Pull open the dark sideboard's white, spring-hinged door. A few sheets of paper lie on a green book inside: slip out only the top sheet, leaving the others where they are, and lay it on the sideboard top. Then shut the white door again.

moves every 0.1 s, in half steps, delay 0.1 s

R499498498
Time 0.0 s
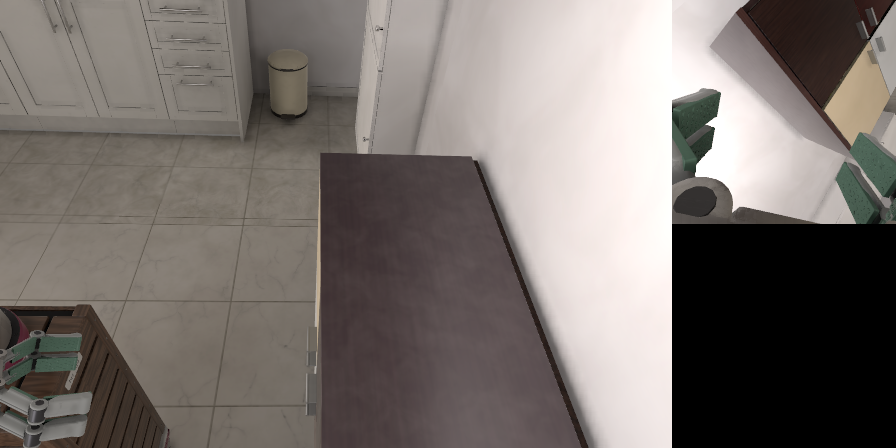C546 R430638313582547533448536578112

hold
R502506499498498501500
R509516500495498504500
R517528503492496506500
R524542505488494508500
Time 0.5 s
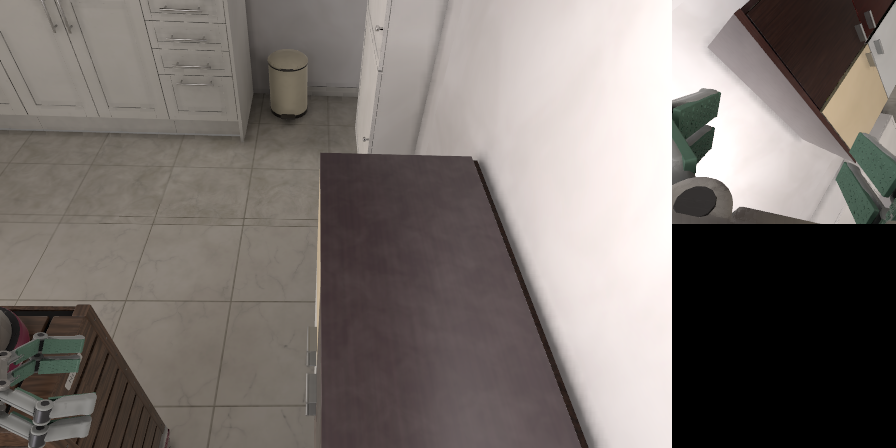C546 R432641314581549533447537576112

R528556509485490511500
R534566513482488513500
R537576519476486515500
R539586524472482517500
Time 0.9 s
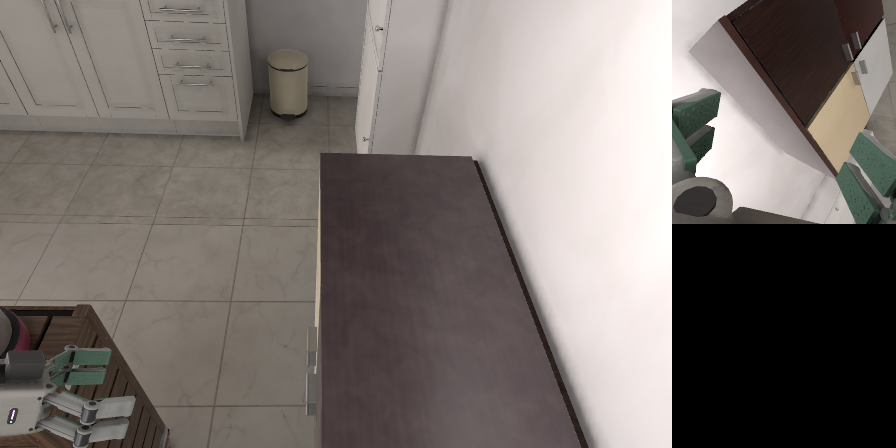C546 R438654317574559532438541567112

R540592530468478517500
R538598536463474516500
R537602543459472516500
R534602546456468515500
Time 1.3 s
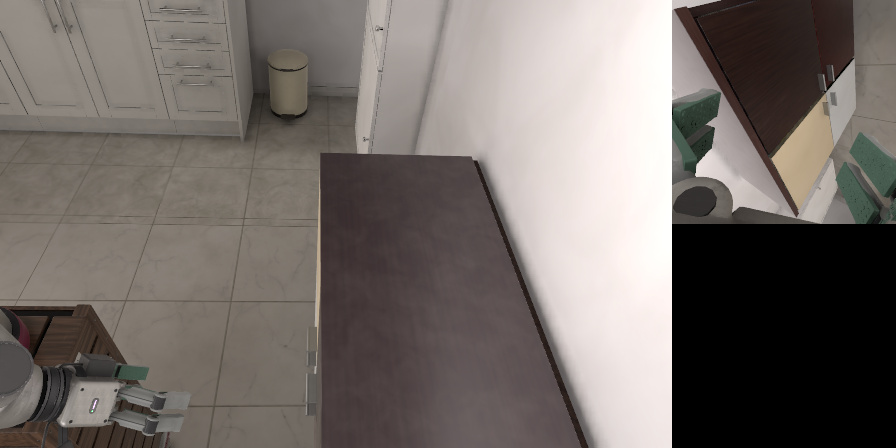C546 R447675324560575528423546544112

R530600552454464514500
R527598556453462512500
R524592557451460509500
R522584558450456505500
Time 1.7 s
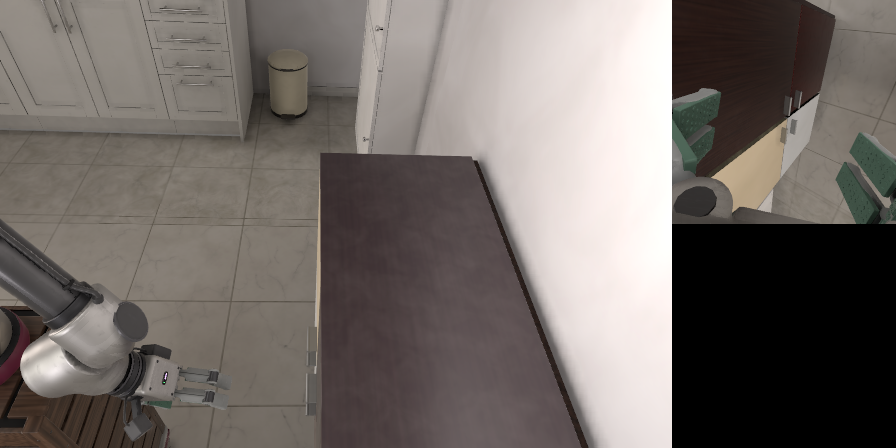C546 R453697335546588515411546506112

R519576562451456502500
R517568562454456501500
R514560561456456500500
R513550558459458496500
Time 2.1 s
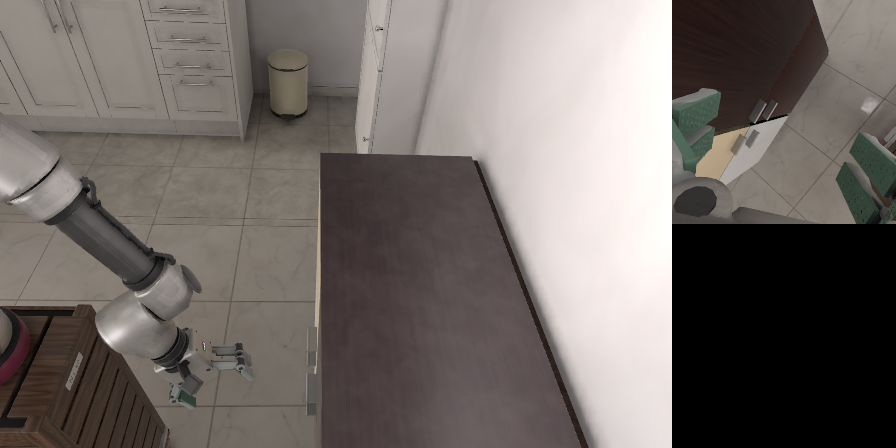C546 R457713347542591498416538462112

R510540557463462495500
R508532553469466494500
R506526548473468494500
R505518540478474495500
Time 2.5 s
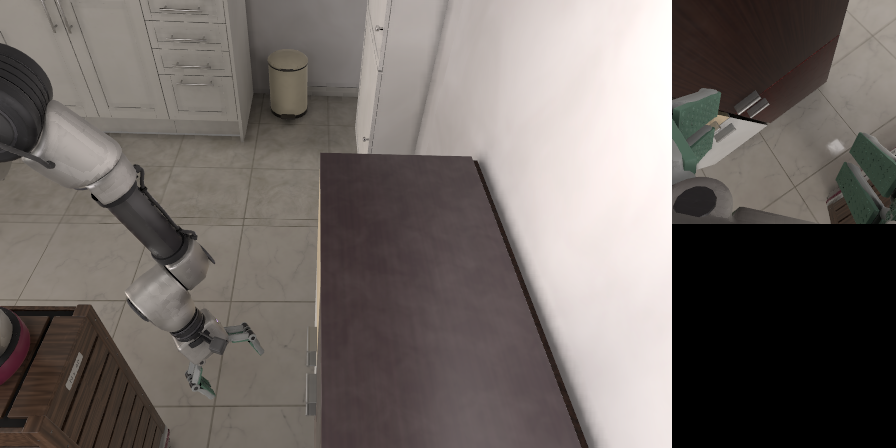C546 R459722359547587486432526432112

R501512532482480495500
R501508522488486497500
R499504512494490496500
hold
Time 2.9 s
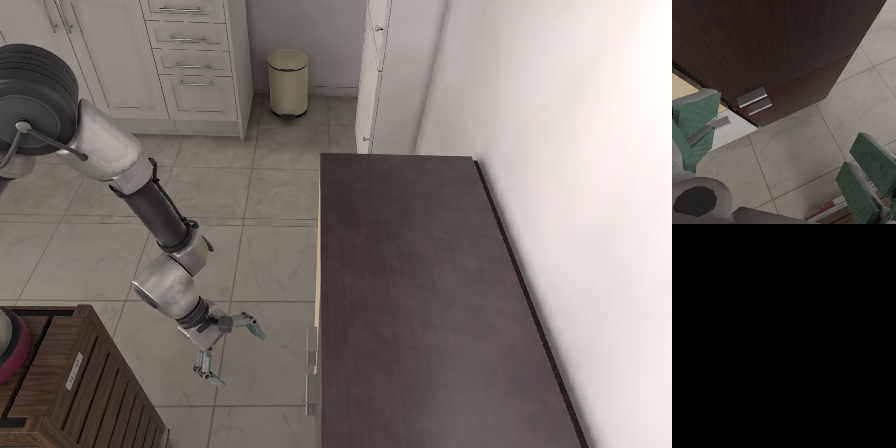C546 R460725365551584483443518420112

R498498501500500500500
hold
hold
R508516512497494497500
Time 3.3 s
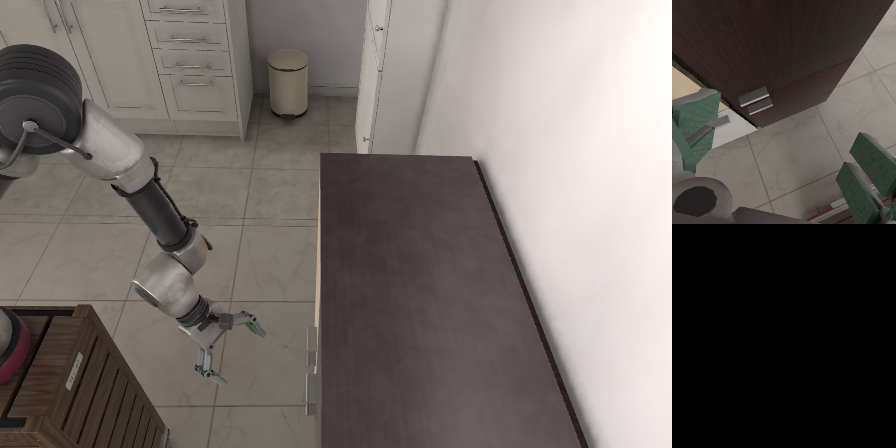C546 R460726365551584483443518420112

R515538528491488495500
R523562547489484494500
R525576555486480493500
R524586559485478491500
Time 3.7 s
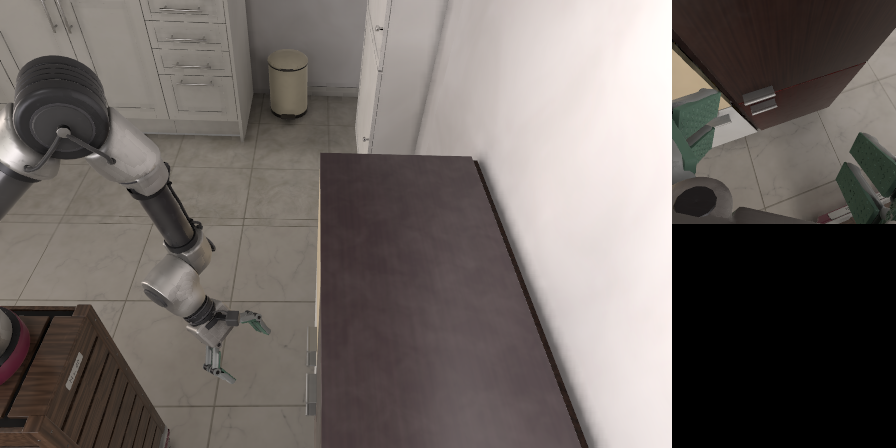C546 R464735372556581482451514414112

R522590558487476490500
R522590558490476492500
R519592557490474493500
R516592556493474494500
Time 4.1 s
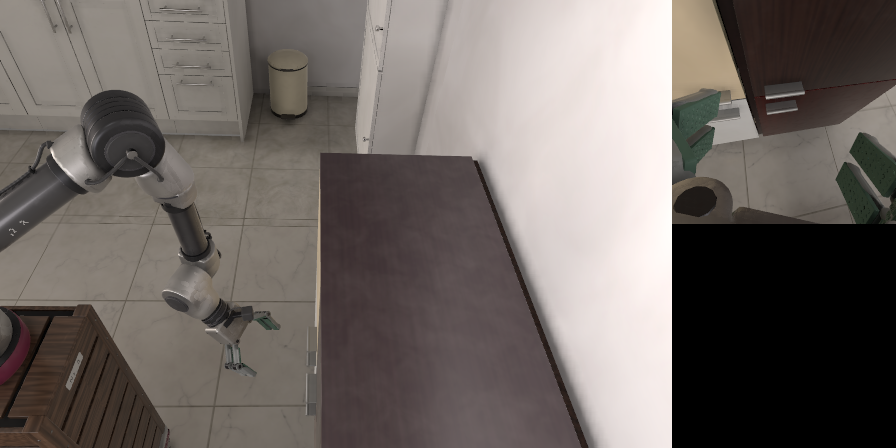C546 R469755384563576484467508406112

R514594555493474494500
R516594554493474494500
R515594553495474494500
R520592550496474495500
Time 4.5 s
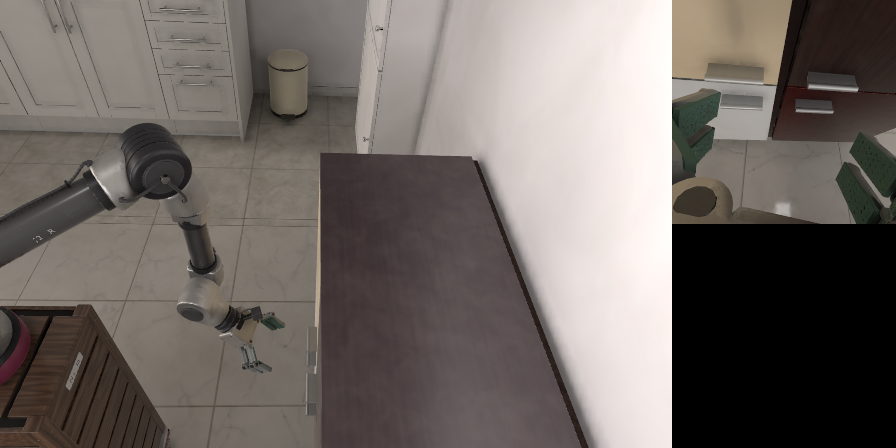C546 R473776396568573492485503401112

R523588547496474495500
R523574538498478496500
R519554529500484496500
R511528515501490497500
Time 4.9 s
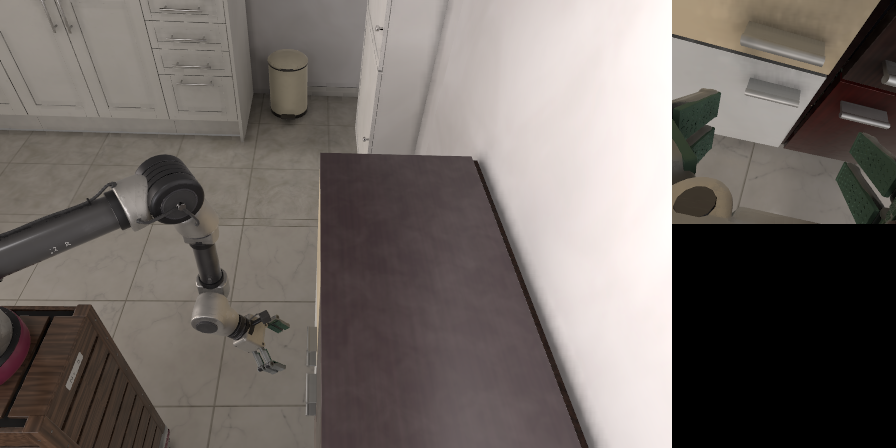C546 R478793405570571501502500400112

hold
hold
hold
hold
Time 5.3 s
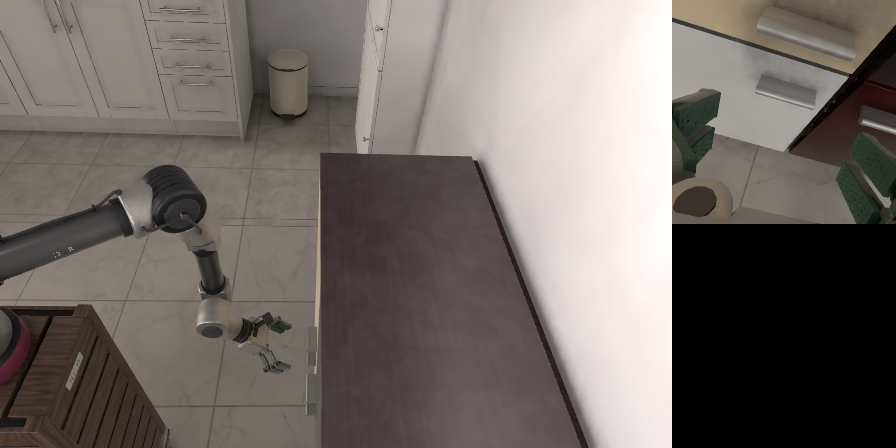C546 R479796406571571504505500400112

hold
R499492498
hold
hold
hold
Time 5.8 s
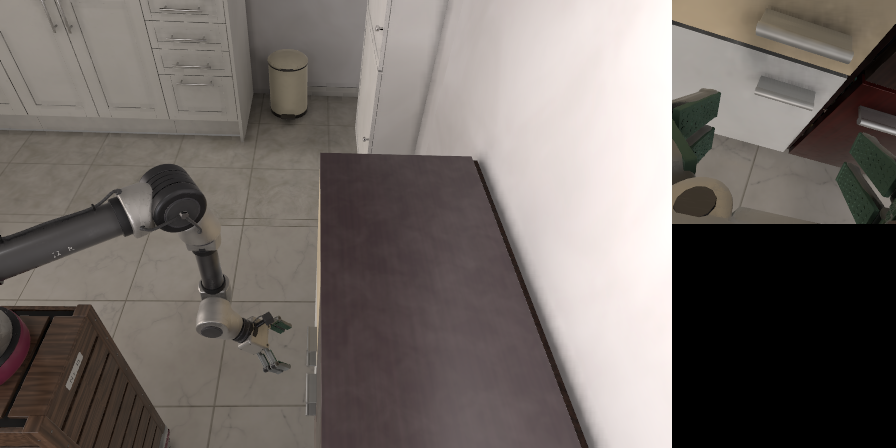C546 R479795406571571504505500400112

R513506501
R529518502500502500500
R543530503498502501500
R548534505
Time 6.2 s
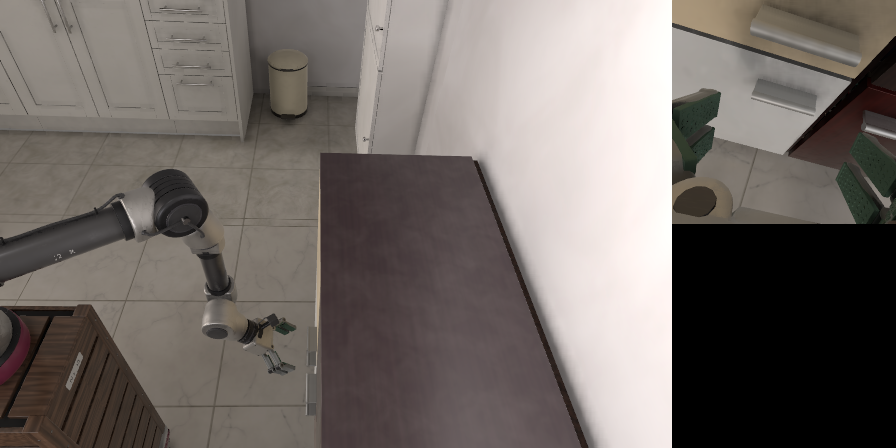C546 R485800407571571503504500400112

R545534502500502500500
R536528502500502500497
R525520502
R513514501
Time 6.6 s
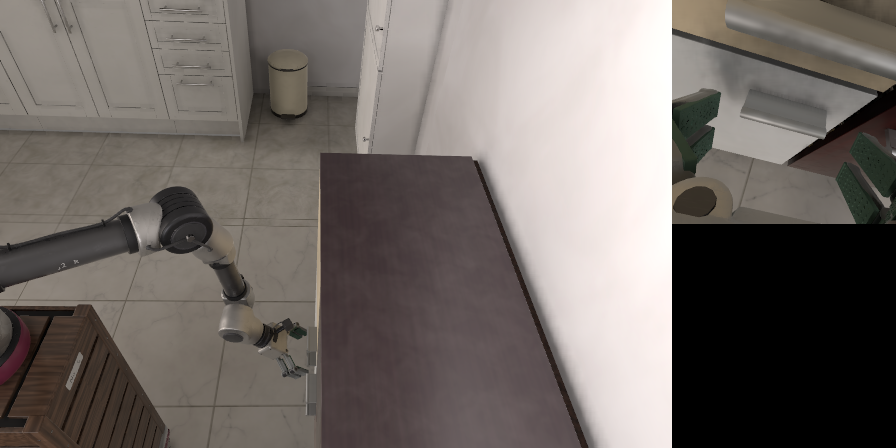C546 R493807407571571501503499400112

R505506498
hold
R499496498
R498496501500500500460
